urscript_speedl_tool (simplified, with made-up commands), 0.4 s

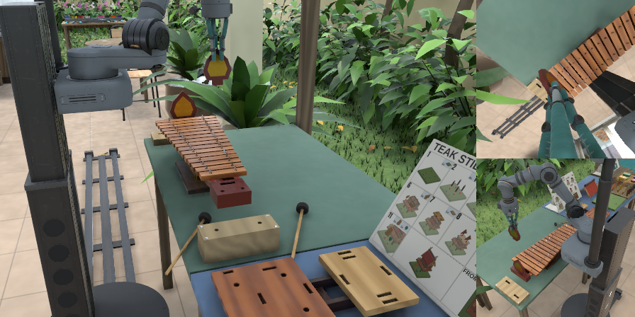R -76 244 1576, 1 100 1, 31 0 -95, 16. Base. Camera 614, 0 38 93, 100 0 0

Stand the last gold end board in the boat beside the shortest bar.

speedl(in_tool([-0.019, 0.239, -0.006, 0.00, 0.00, 0.00]), a=5)
rq_move(240)
set_base([0.000, 0.000, 0.000])
